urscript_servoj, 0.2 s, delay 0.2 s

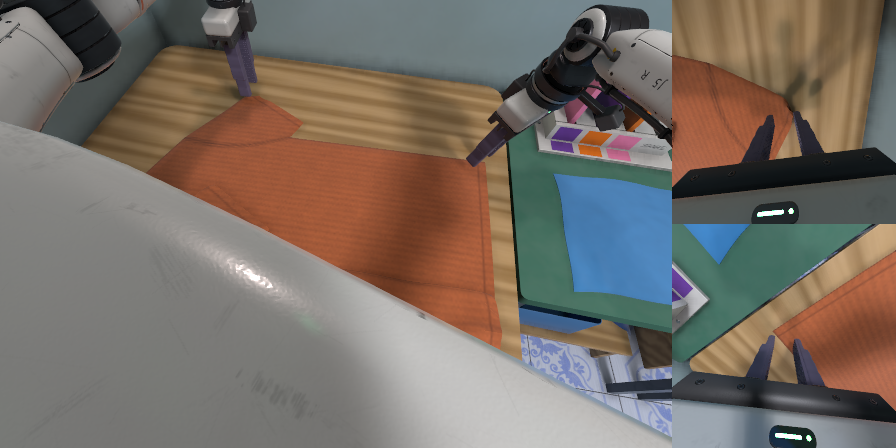R joints 84 -2 -99 31 -79 69 -33, 641 -15 840, 10 20 -97, -90 44 0, 34. L joints 76 43 -69 36 75 -88 102, 579 500 856, 0 0 -100, 94 35 0, 37. Torso joints 355. Base. Head 29 60. Camera 128 32 1307, 44 24 -87, 48 -88 0
servoj([1.4596, -0.0324, -1.7250, 0.5449, -1.3805, 1.2053, -0.5709]) # right
rq_move(187) # right
servoj([1.3289, 0.7469, -1.2125, 0.6310, 1.3128, -1.5395, 1.7799]) # left
rq_move(182) # left
set_torso([0.355])
set_base([0.000, 0.000, 0.0000])
set_head([0.4992, 1.0486])

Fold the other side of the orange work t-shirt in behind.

servoj([1.4423, -0.0531, -1.7239, 0.5018, -1.3800, 1.1984, -0.5944]) # right
servoj([1.3326, 0.6978, -1.2138, 0.5353, 1.2984, -1.5191, 1.8002]) # left
set_base([0.000, 0.000, 0.0001])
